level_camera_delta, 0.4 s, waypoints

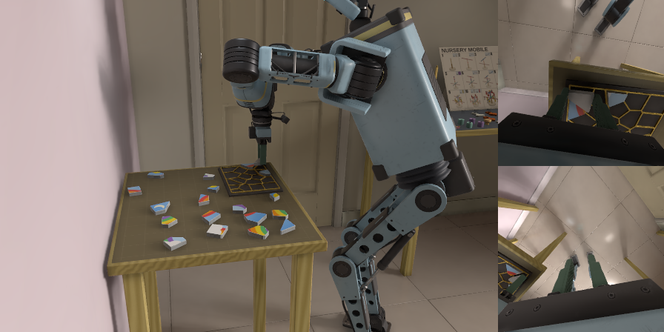R 61 391 1664, 0 100 -1, 39 1 92, 27. L 42 500 1399, 0 100 0, 11 0 -99, 44. Base. Camera 542, 0 35 94, 100 1 0

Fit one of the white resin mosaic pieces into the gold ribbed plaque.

R500500500 L500504498500500500495 B500500500
